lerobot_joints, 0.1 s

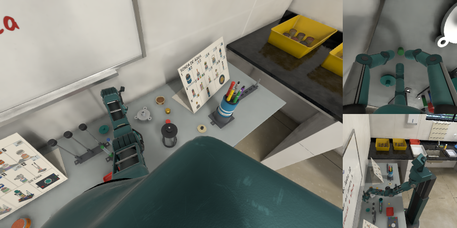R joints 29 39 57 7 -57 169, 589 -275 868, 0 0 -100, -94 35 0, 24, tips 0 -21 152, 17 10 152, -18 10 152. Torso joints 712. Base. Head -56 57. Camera 69 -58 1593, 31 -45 -84, -83 -56 0
{"j1.pos": 29.4, "j2.pos": 39.4, "j3.pos": 57.0, "j4.pos": 6.6, "j5.pos": -56.6, "j6.pos": 169.5, "grip.pos": 16, "thumb_x.pos": 0.0, "thumb_y.pos": -20.7, "thumb_z.pos": 152.3, "index_x.pos": 17.3, "index_y.pos": 10.0, "index_z.pos": 152.1, "middle_x.pos": -17.6, "middle_y.pos": 10.2, "middle_z.pos": 152.1, "t1.pos": 712.1, "forward.pos": 0.0, "left.pos": 0.0, "turn_left.pos": 0.0, "pan.pos": -55.6, "tilt.pos": 57.3}

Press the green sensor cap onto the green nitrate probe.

{"j1.pos": 29.4, "j2.pos": 39.3, "j3.pos": 57.1, "j4.pos": 6.7, "j5.pos": -56.6, "j6.pos": 169.4, "grip.pos": 16, "thumb_x.pos": 0.0, "thumb_y.pos": -20.8, "thumb_z.pos": 152.3, "index_x.pos": 17.4, "index_y.pos": 10.3, "index_z.pos": 152.3, "middle_x.pos": -17.6, "middle_y.pos": 10.4, "middle_z.pos": 152.1, "t1.pos": 712.1, "forward.pos": 0.0, "left.pos": 0.0, "turn_left.pos": 0.0, "pan.pos": -55.6, "tilt.pos": 57.3}
